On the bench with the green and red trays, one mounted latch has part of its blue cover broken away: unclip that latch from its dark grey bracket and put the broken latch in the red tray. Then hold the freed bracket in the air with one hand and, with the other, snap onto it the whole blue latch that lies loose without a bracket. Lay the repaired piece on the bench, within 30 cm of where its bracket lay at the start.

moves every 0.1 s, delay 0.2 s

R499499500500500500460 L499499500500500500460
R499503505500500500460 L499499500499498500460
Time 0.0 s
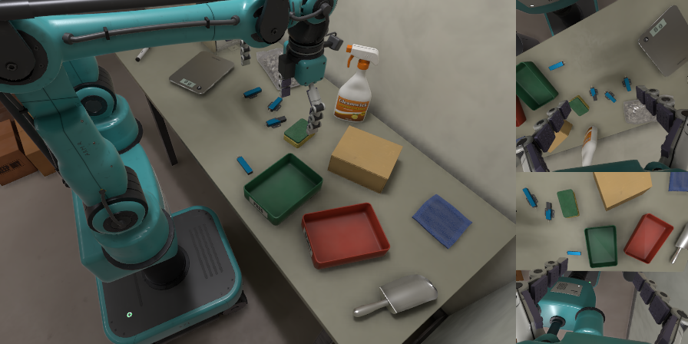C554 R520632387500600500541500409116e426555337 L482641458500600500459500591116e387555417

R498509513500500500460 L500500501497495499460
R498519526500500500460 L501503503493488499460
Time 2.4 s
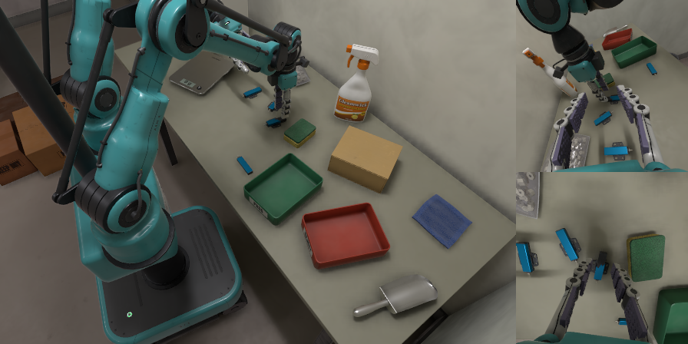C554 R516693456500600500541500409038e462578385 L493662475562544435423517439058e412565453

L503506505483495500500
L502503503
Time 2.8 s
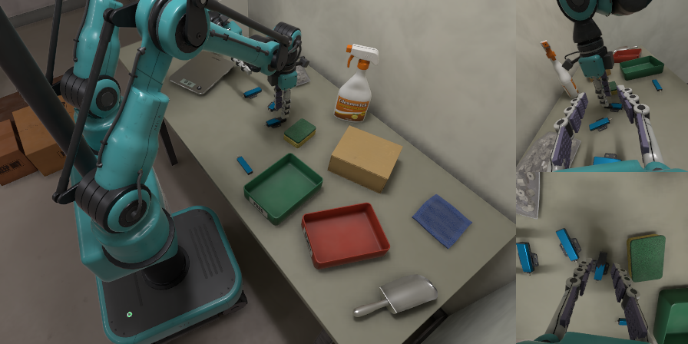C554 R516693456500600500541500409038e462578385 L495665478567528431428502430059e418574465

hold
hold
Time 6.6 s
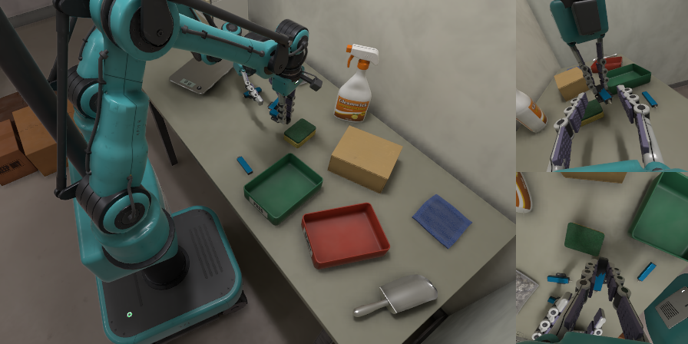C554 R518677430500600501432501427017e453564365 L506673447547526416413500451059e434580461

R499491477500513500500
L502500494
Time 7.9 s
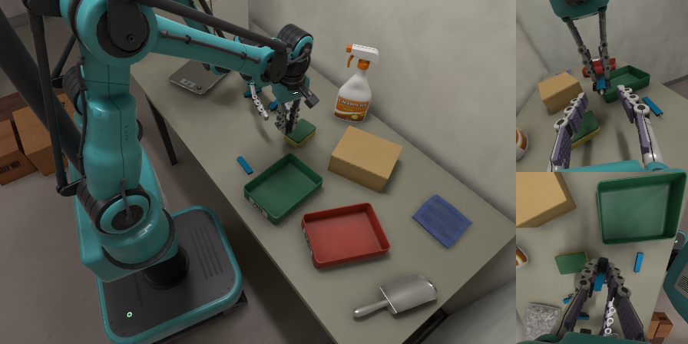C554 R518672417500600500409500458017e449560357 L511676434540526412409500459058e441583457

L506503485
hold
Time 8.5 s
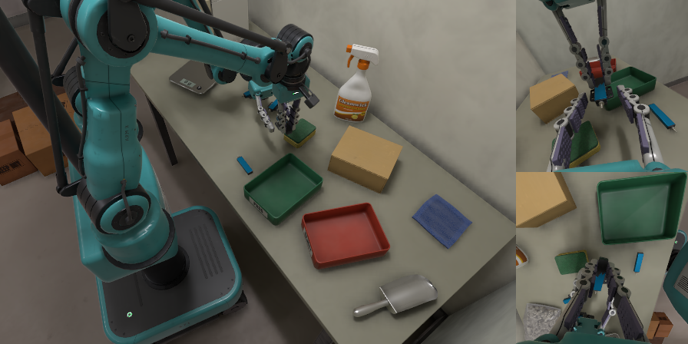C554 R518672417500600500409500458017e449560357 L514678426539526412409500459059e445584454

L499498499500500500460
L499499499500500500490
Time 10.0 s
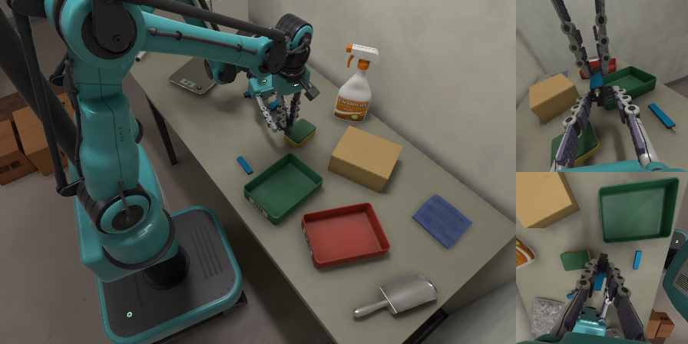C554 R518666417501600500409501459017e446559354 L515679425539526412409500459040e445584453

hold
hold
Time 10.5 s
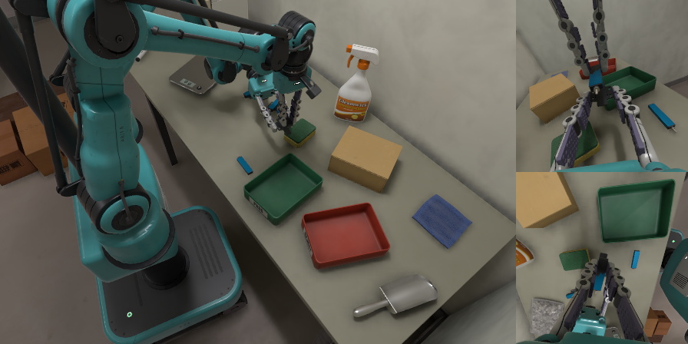C554 R518665417500600500409500459017e446559354 L514678425539526412409500459040e445584453

R515499465
R521499452
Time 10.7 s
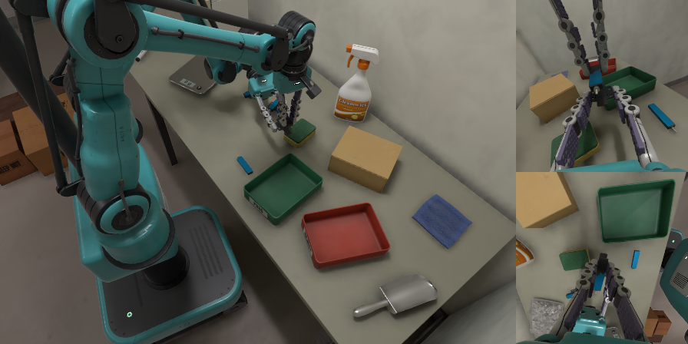C554 R518665417500600500409500459017e446559354 L514678425539526412409500459040e445584453

R526500442500499500500
R528501436
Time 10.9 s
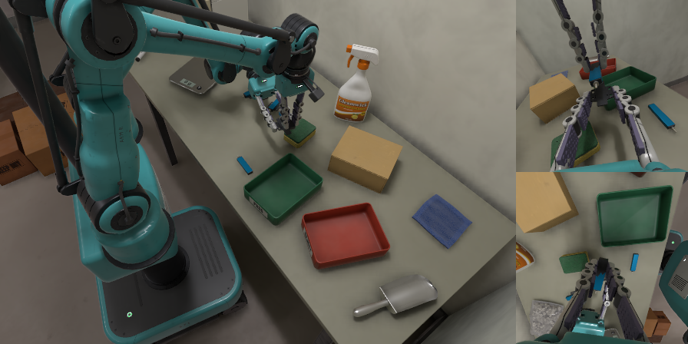C554 R520665413500600500409500459017e446558353 L514678425539526412409500459040e445584453

R530503434500498499500
R531504433500497499500
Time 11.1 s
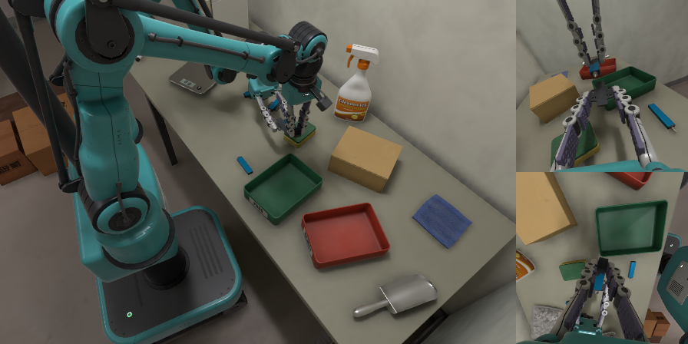C554 R524665405499600500409500458017e446558351 L514678425539526412409500459040e445584453

R531506433499496499500
R531507433499495500500
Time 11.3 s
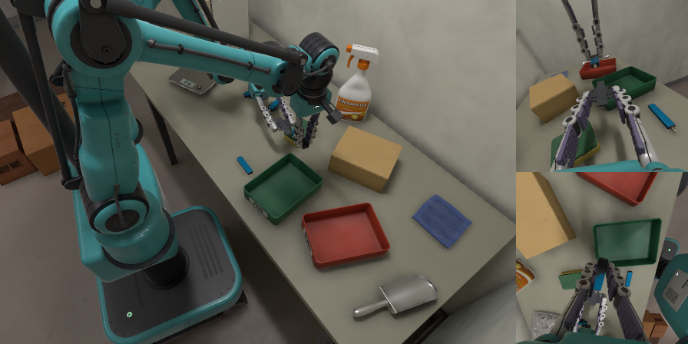C554 R529666395499600501409500458017e446558349 L514678425539526412409500459040e445584453

R531508433499495500500
R532509433500495500500
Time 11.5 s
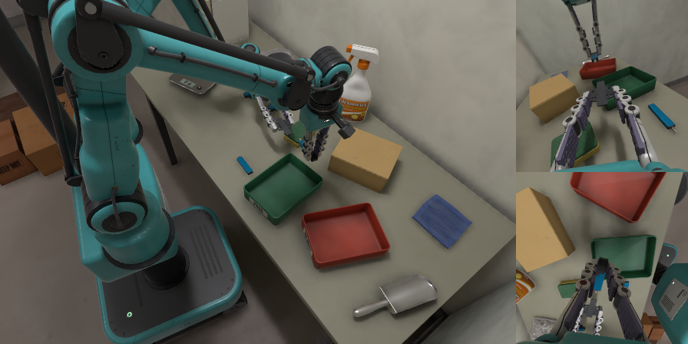C554 R534666385500600501410500456017e448558347 L514678425539526412409500459040e445584453

R532509433500496500500
R532510433499496500500
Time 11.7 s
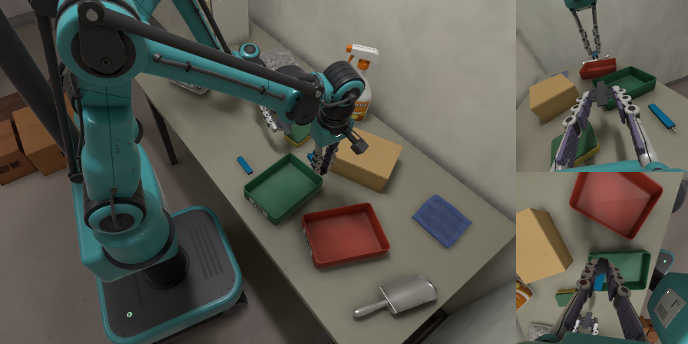C554 R539668375499600501411500454017e450559345 L514678425539526412409500459040e445584453

R530509436499496499500
R528509440
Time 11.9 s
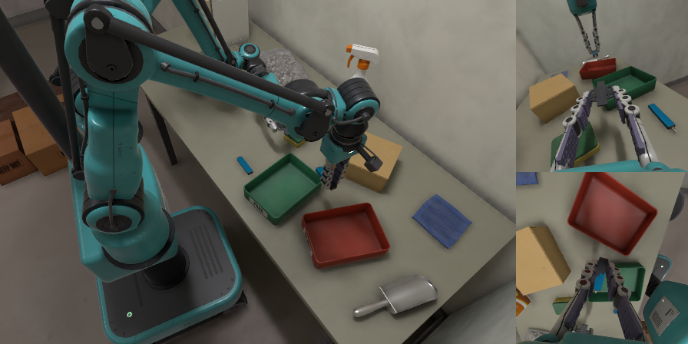C554 R545670365499600501413500451017e454560343 L514678425539526412409500459040e445584453

R523507451499497499500 L499498500
R518505462
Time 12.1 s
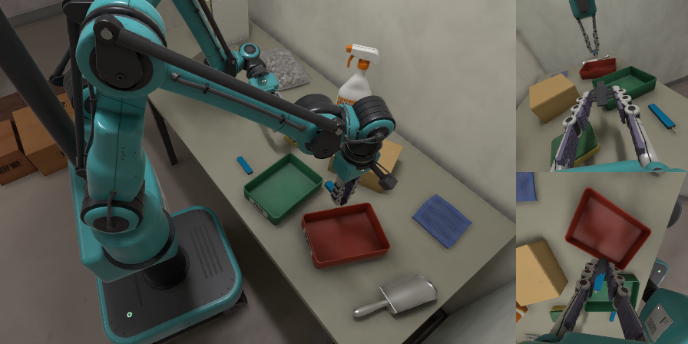C554 R550671355499600501414500450017e458561342 L514678425539526412409500459040e445584453

R510502477
R505500488
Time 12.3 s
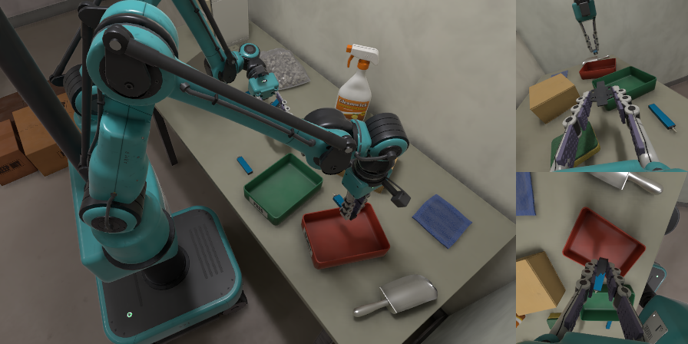C554 R554673347499600501414500448017e461562339 L514678425539526412409500459040e445584453

R501498496500500500500
hold
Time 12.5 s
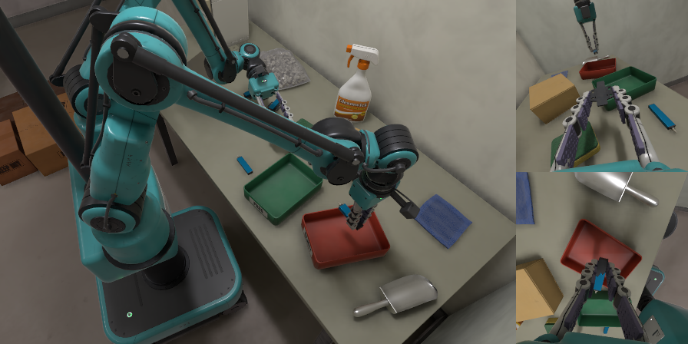C554 R556674342499600501415500447017e464563338 L514678425539526412409500459040e445584453

R499498500
hold
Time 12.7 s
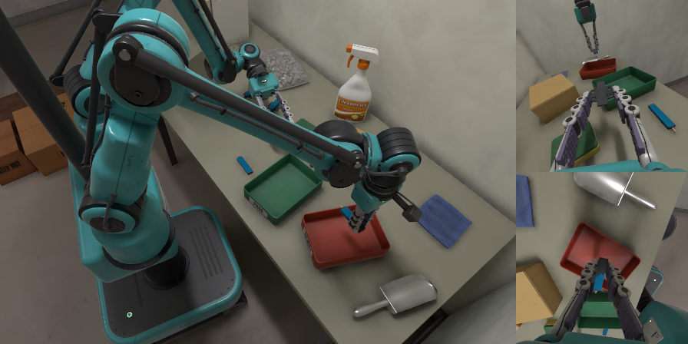C554 R557674341500600501415500447017e464563338 L514678425539526412409500459040e445584453

hold
hold
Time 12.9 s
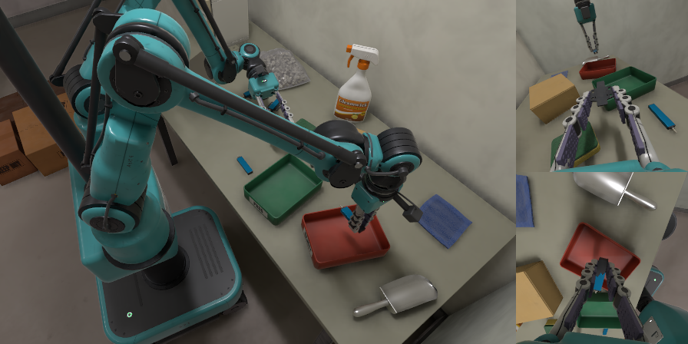C554 R557674341499600501415500447017e464563338 L514678425539526412409500459040e445584453

hold
R499498501
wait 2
R499508501
R498520501
R499537500
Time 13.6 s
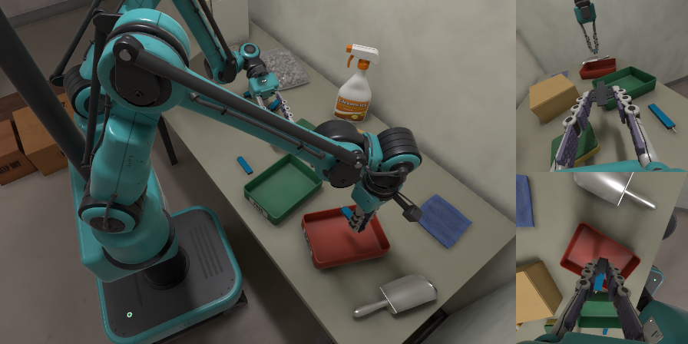C554 R557674341499600501415500447017e464563338 L514678425539526412409500459040e445584453

R499550500
R499557500
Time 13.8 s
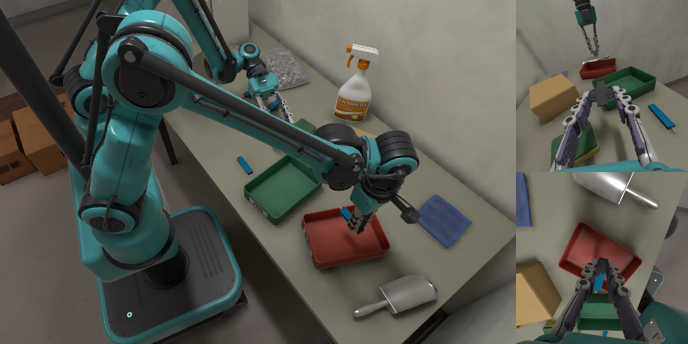C554 R557677341499600501415500447017e465564338 L514678425539526412409500459040e445584453

R499557500
R499548500
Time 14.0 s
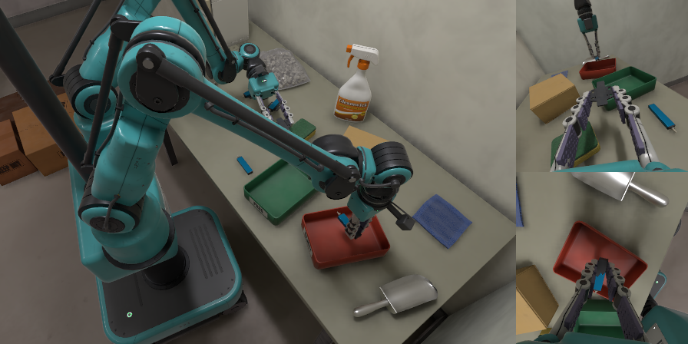C554 R557685341499600501415500447017e469566338 L514678425539526412409500459040e444584453

R499535500500500500521
R498521500
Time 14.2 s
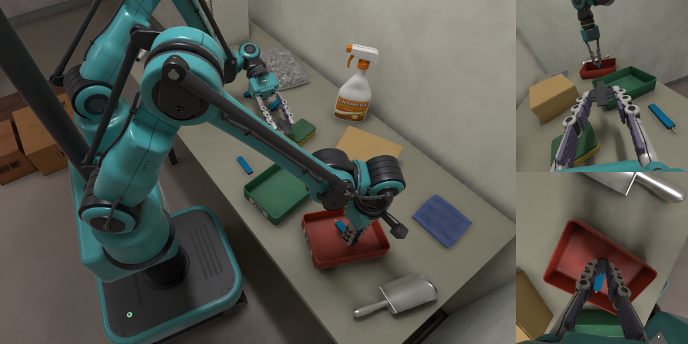C554 R557694341499600501415500447017e474569338 L514678425539526412409500459040e444584453

hold
hold
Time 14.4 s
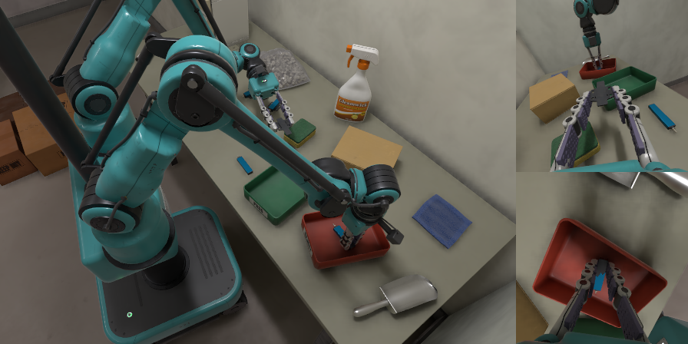C554 R557700341499600501415500447019e479572338 L515678425539526412409500459040e444584453

R499499500
hold
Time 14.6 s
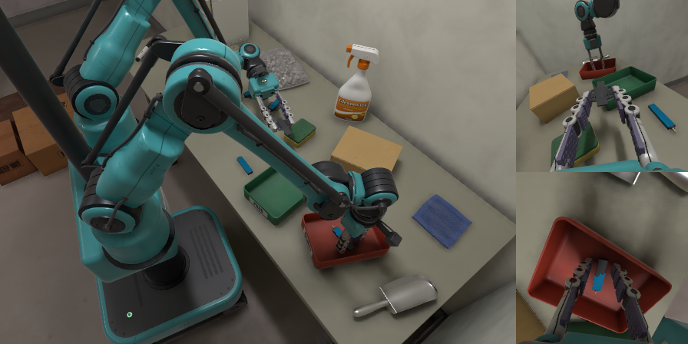C554 R557702341499600501415500447038e480574339 L514678425539526412409500459040e444584453

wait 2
R498489501
R497477503
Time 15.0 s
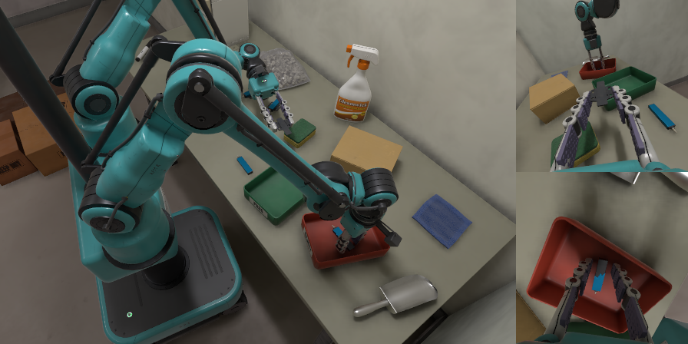C554 R557702341499600501415500447038e480574338 L514678425539526412409500459040e445584453

R493460506
R487448511
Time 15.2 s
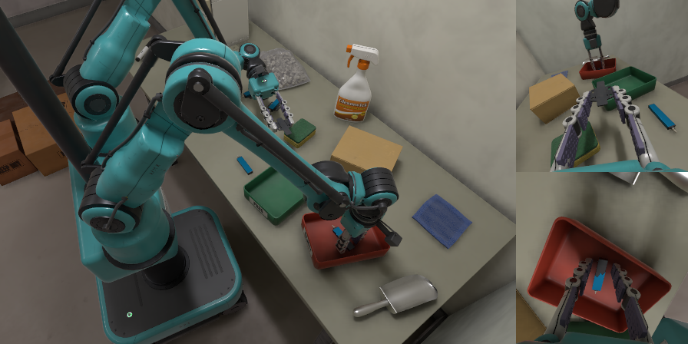C554 R557701341499600501415500447038e480573338 L514678425539526412409500459040e445584453

R478443520
R468446529
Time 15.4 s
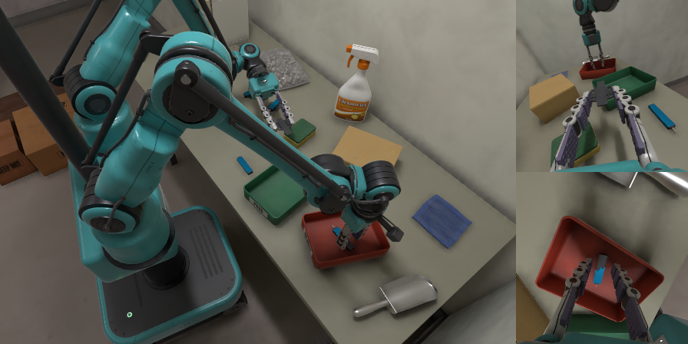C554 R556695342499600501415500447038e477571339 L515678425539526412409500459040e445584453

R458458539
R451471545500499500500
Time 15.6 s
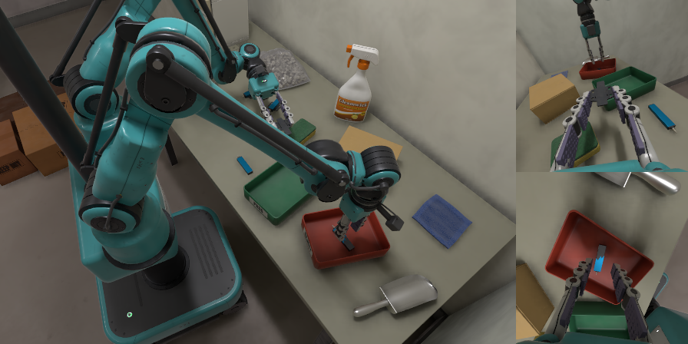C554 R553686345499600501415500448038e470567339 L514678425539526412409500459040e445584453

R446484550
R445493552500499500500
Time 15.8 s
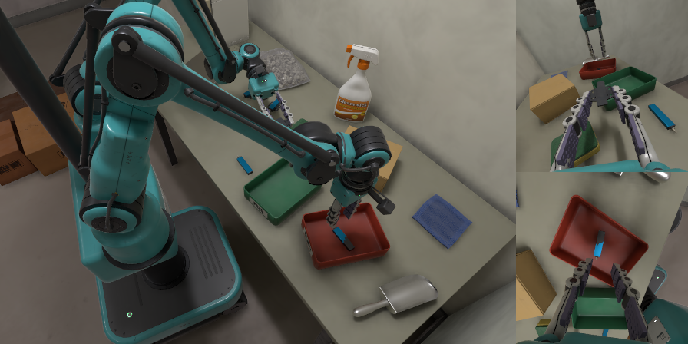C554 R547680351500600501415500447038e462563340 L514678425539526412409500459040e445584453

R444498552
R443500552
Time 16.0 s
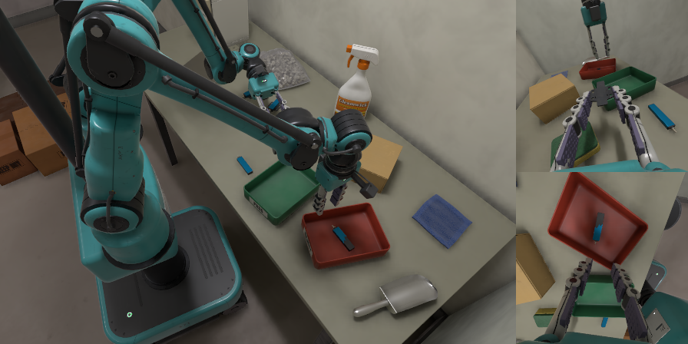C554 R539678358500600500415500447038e455560342 L514678425539526412409500459040e445584453

R443501552
R442501553501499500500
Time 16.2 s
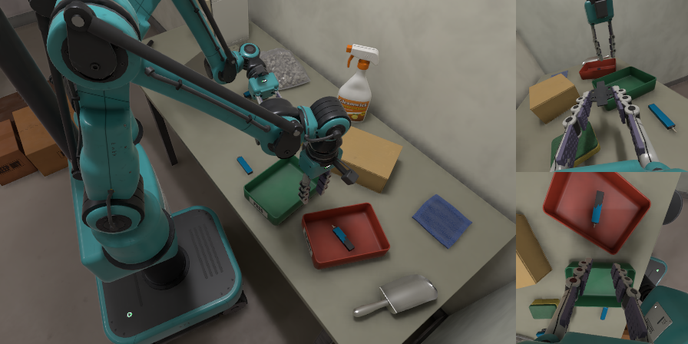C554 R530678366500600500415500447038e449558343 L514678425539526412409500459040e445584453

R443503553
R443505553
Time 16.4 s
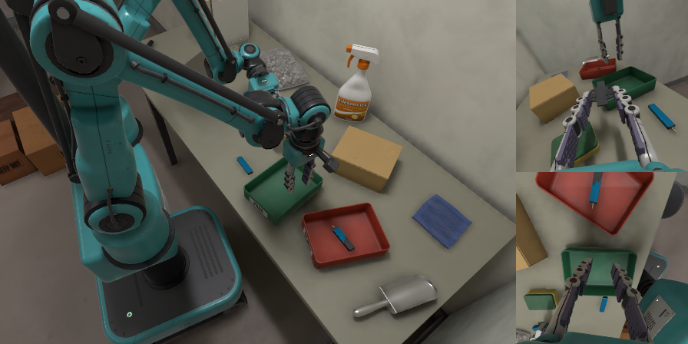C554 R522678374500600500415500447038e444557344 L514678425539526412409500459040e445584453

R444511551500499501500
R446518550
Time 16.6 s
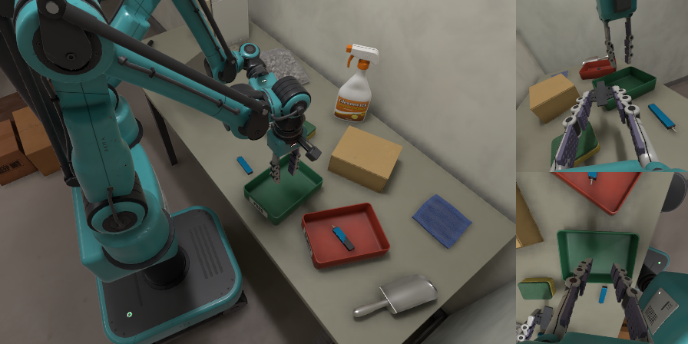C554 R513678382501600500416500446038e440556344 L514678425539526412409500459040e445584453

R451527545
R457534539
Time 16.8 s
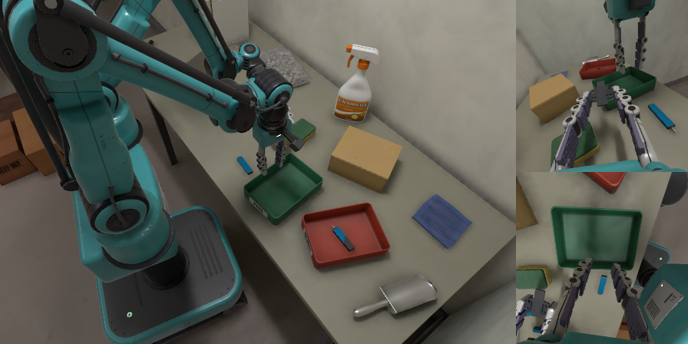C554 R504680389501600499416500446038e437556344 L514678425539526412409500459040e445584453

R467534529
R477529520
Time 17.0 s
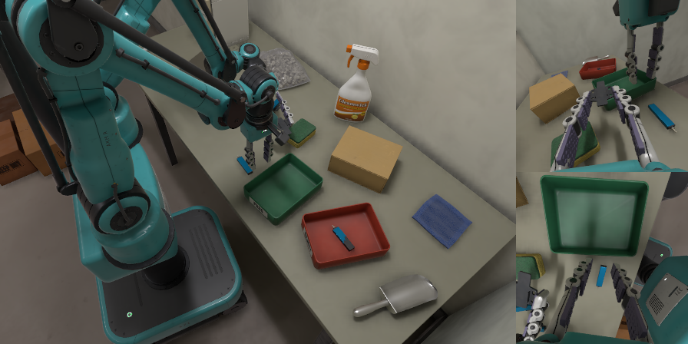C554 R497684396501600499416500445038e438556347 L514678425539526412409500459040e445584453

R486519511
hold
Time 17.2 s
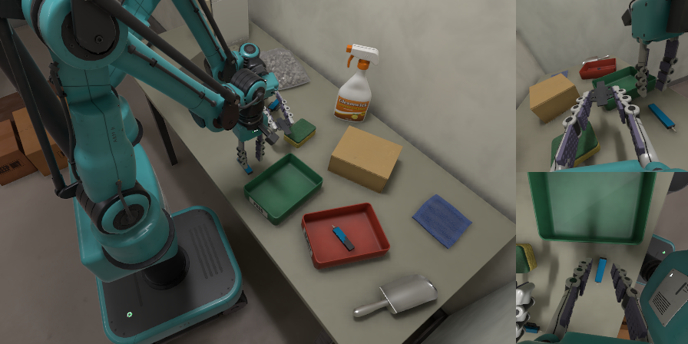C554 R492690401500600499416500445038e441557351 L514678425539526412409500459040e445584453

hold
hold
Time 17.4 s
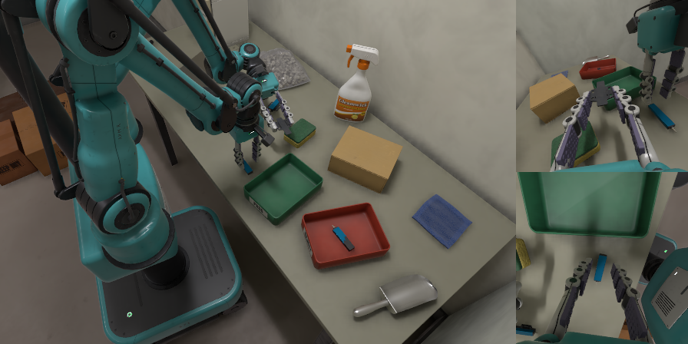C554 R490693403500600499416500446038e443558355 L514678425539526412409500459040e445584453

hold
R500499500
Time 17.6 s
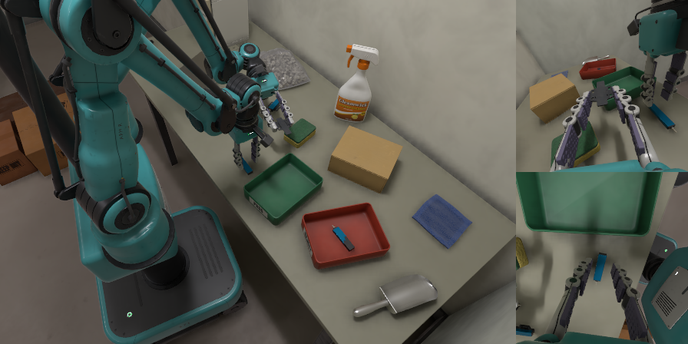C554 R489694403500600500416500445038e444559356 L514678425539526412409500459040e445584453

R500500500
R500505500
R500512500
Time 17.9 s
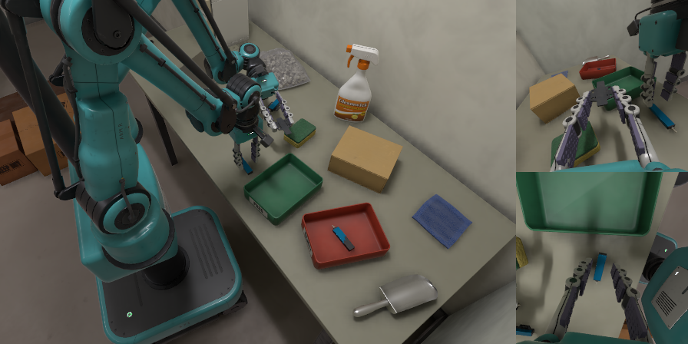C554 R489694403500600500416500445038e444559356 L514678425539526412409500459040e445584453

R500517500
R500519500
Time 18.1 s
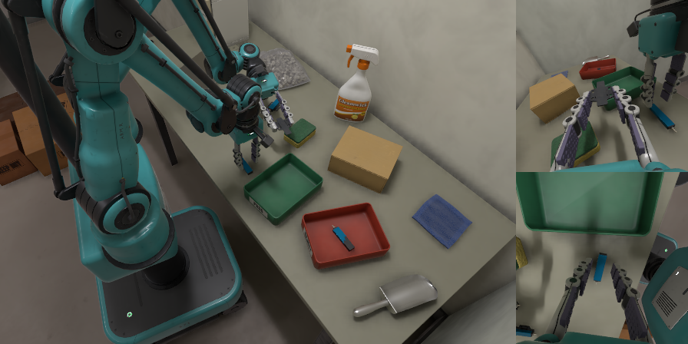C554 R489695403500600500416500445038e444559356 L514678425539526412409500459040e445584453

R499518500
R499515500
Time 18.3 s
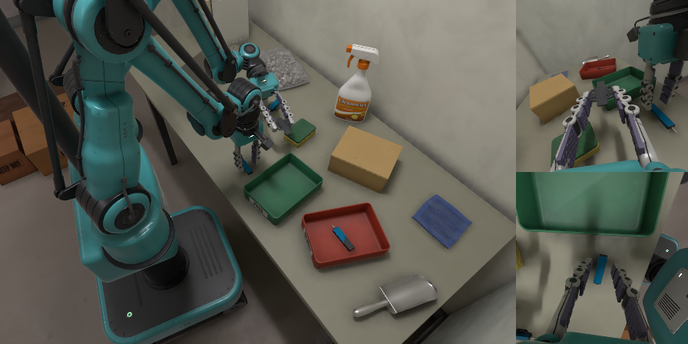C554 R490698403500600500416500445038e446560358 L514678425539526412409500459040e445584453

R499510499
hold
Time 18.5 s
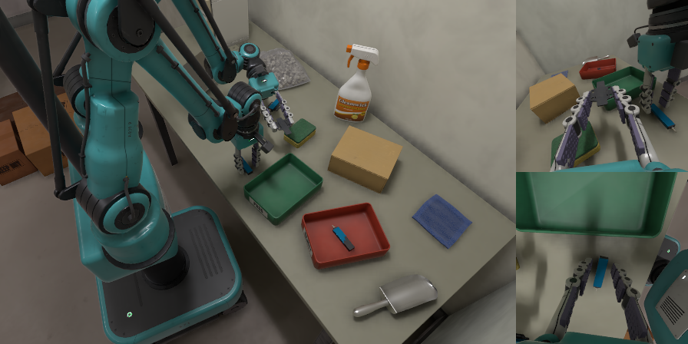C554 R490701403500600500416500445038e449561361 L514678425539526412409500459040e445584453

hold
R499499499500500500462
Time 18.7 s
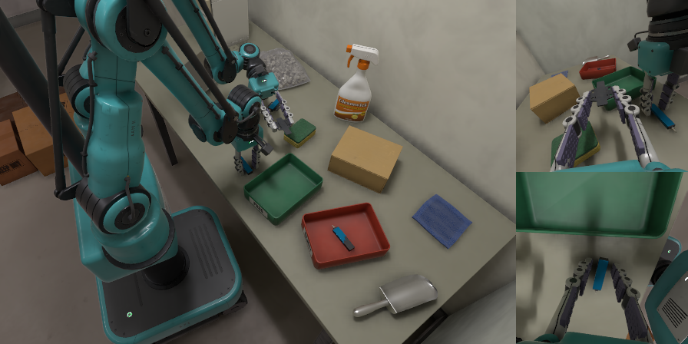C554 R489703403500600500416500445038e451562363 L514678425539526412409500459040e445584453

hold
hold
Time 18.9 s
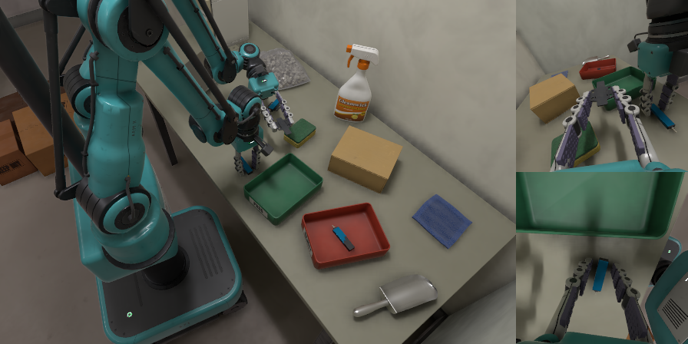C554 R490703403500600500416500445038e451563363 L514678425539526412409500459040e445584453

hold
hold
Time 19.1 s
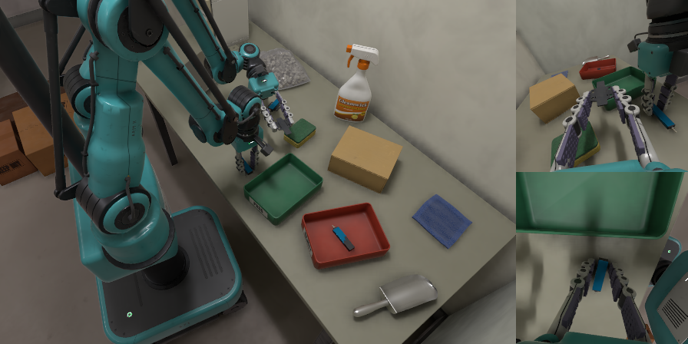C554 R489703403500600500416500445019e451563363 L514678425539526412409500459040e445584453

hold
R500497500
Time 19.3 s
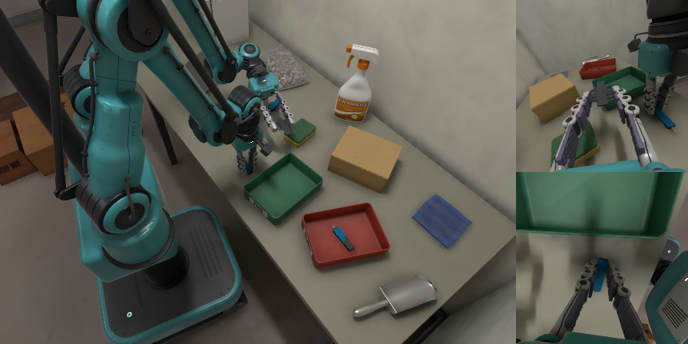C554 R489703403500600500416500445017e451563363 L514678425539526412409500459040e445584453

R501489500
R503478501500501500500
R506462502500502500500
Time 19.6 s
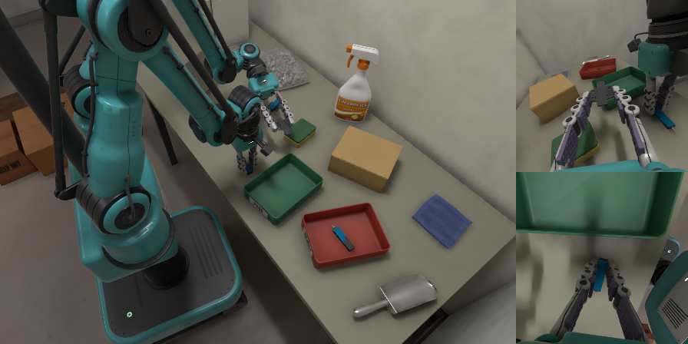C554 R489703403500600500416500445017e451563363 L514678425539526412409500459040e445584453

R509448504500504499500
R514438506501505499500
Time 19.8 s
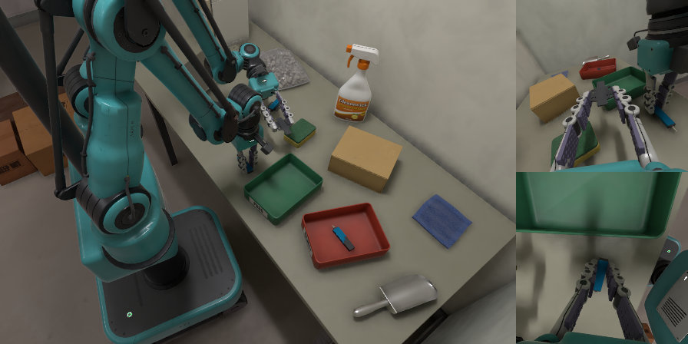C554 R490701403500600499416499446018e450562362 L514678425539526412409500459040e445584453

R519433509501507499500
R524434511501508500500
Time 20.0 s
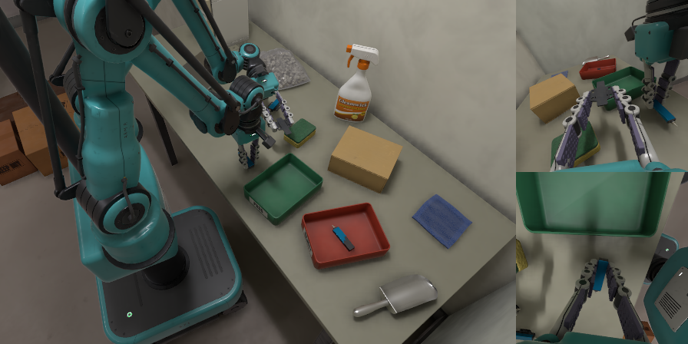C554 R491694404499600499415499447019e445559357 L514678425539526412409500459040e445584453

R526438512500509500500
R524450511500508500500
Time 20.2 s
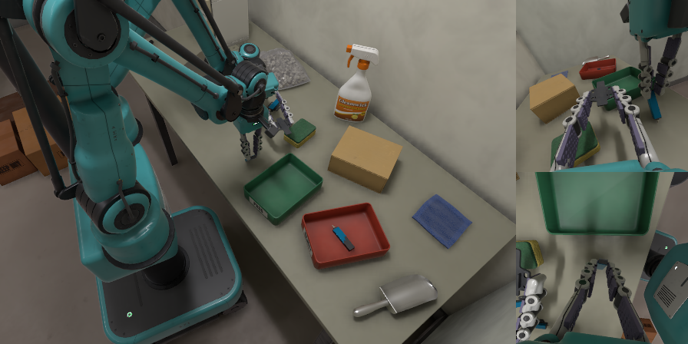C554 R494684405500600500414500449019e439557351 L514678425539526412409500459040e445584453

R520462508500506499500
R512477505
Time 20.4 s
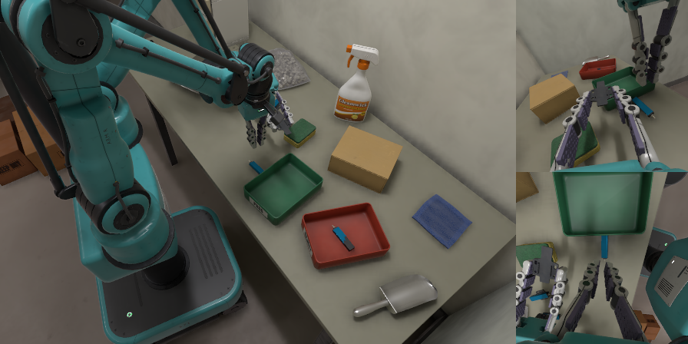C554 R498675407499600500412499453001e436556347 L514678425539526412409500459040e445584453

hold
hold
